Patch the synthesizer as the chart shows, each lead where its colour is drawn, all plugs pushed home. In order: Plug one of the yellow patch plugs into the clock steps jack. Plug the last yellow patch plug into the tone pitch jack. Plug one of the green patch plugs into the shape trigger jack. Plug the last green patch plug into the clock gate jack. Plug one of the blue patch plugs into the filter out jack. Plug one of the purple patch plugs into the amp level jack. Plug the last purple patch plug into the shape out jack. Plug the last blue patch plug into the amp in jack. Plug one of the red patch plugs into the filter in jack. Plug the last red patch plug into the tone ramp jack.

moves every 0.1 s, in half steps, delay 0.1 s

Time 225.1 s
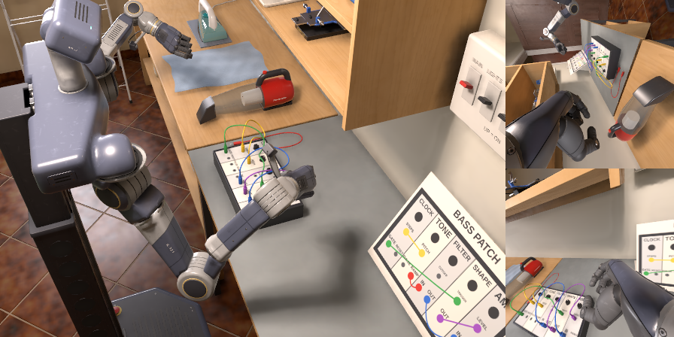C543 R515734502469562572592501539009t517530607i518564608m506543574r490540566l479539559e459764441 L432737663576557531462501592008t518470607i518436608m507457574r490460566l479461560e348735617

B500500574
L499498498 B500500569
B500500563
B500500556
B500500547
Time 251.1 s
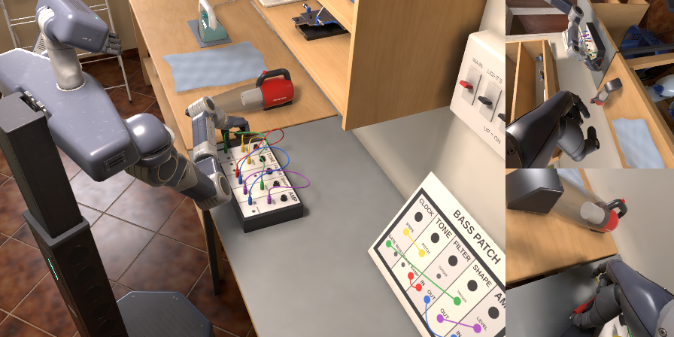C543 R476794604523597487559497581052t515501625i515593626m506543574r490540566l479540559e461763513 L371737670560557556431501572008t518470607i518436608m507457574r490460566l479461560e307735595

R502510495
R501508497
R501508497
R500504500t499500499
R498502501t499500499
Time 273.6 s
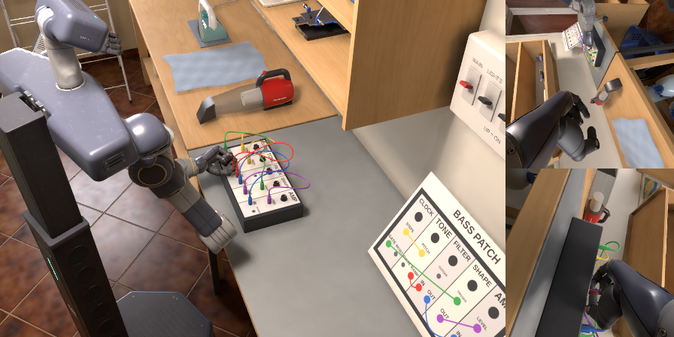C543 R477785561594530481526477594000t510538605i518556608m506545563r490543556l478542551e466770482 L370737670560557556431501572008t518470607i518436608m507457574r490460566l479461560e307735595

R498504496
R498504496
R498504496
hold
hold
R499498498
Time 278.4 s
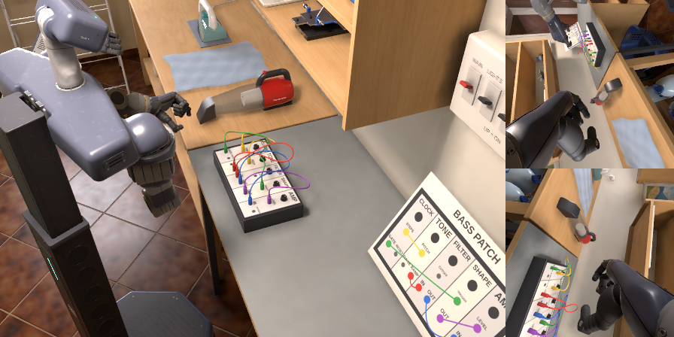C543 R439743569580557478527499596032t516514608i516579609m506543574r490540566l479539559e425769513 L371737670560557556431501572008t518470607i518436608m507457574r490460566l479461560e307735595

R476490501e471492505
hold
hold
R501500497
hold
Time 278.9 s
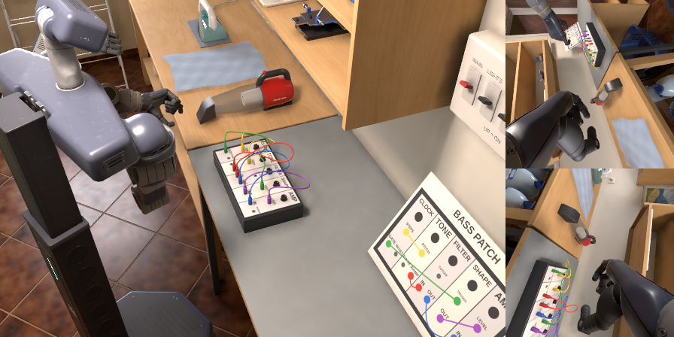C543 R435741570579557478527500596032t516514608i516579609m506543574r490540566l479539559e418767514 L371737670560557556431501572008t518470607i518436608m507457574r490460566l479461560e307735595

hold
hold
hold
hold
hold
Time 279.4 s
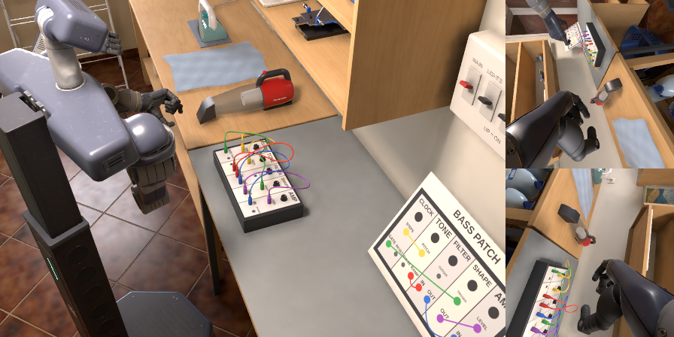C543 R435741570579557478527500596032t516514608i516579609m506543574r490540566l479539559e418767514 L371737670560557556431501572008t518470607i518436608m507457574r490460566l479461560e307735595

hold
hold
hold
hold
hold
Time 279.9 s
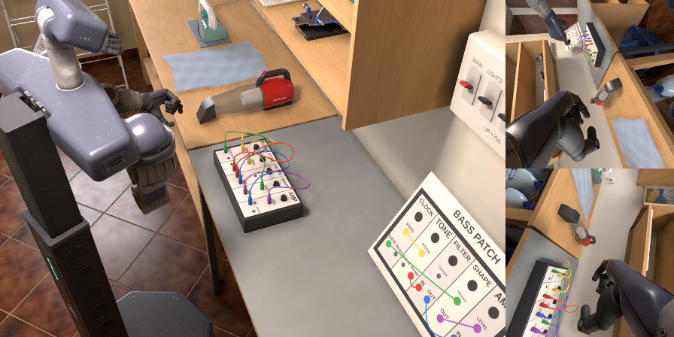C543 R435741570579557478527500596032t516514608i516579609m506543574r490540566l479539559e418767514 L371737670560557556431501572008t518470607i518436608m507457574r490460566l479461560e307735595

done
